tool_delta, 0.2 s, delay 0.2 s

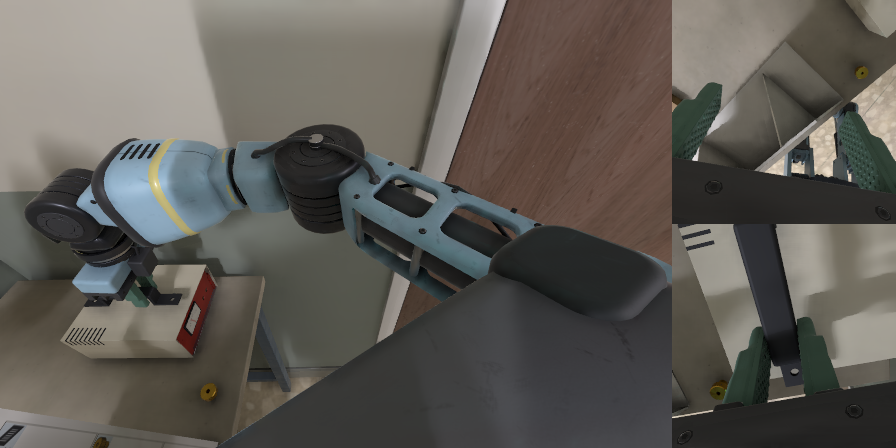R -341 428 257, -10 100 0, -2 -1 100, 21. L -392 243 67, 0 100 0, 86 0 51, 90. Base. Camera 565, 0 70 71, 100 0 0

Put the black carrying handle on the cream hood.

R507517507500499500479 L500500500 B500500500
